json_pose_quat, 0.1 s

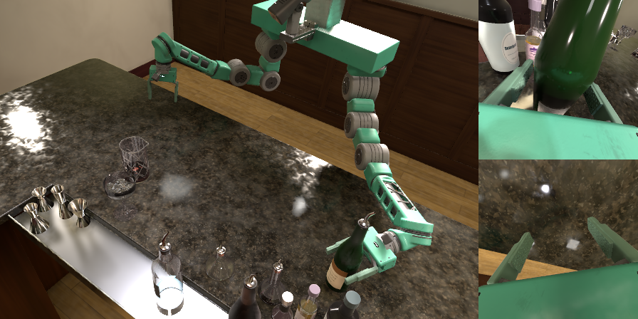R 476 -444 53, 10 1 -99, 70 -72 6, 104. L 678 601 101, 87 -43 -24, -45 -89 0, 87. Base. Camera 1316 754 954, -58 -49 -66, -69 72 7
{"right": {"position": [0.476, -0.444, 0.053], "rotation": [0.014, 0.925, 0.377, 0.051], "gripper": 0.104}, "left": {"position": [0.678, 0.601, 0.101], "rotation": [0.140, 0.767, -0.181, 0.599], "gripper": 0.087}, "base": [0.000, 0.000, 0.000]}

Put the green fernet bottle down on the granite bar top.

{"left": {"position": [0.678, 0.601, 0.100], "rotation": [0.141, 0.768, -0.181, 0.598], "gripper": 0.089}}
